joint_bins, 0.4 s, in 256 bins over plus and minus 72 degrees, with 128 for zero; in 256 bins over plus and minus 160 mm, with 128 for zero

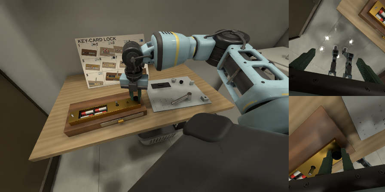R joints 136 51 -102 108 -82 86 102, 498 -254 90, 0 0 -100, -72 -69 0, 23. L joints 155 39 -88 112 -57 101 -104, 404 155 283, 0 0 -100, 0 -100 0, 110. Torso joints 334. Base. Head -40 43. Camera 200 -53 439, 55 -47 -69, -65 -76 0

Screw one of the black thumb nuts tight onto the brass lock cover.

124 128 128 128 126 126 212 35 125 129 126 130 126 126 128 255 138 128 128 128 128 128
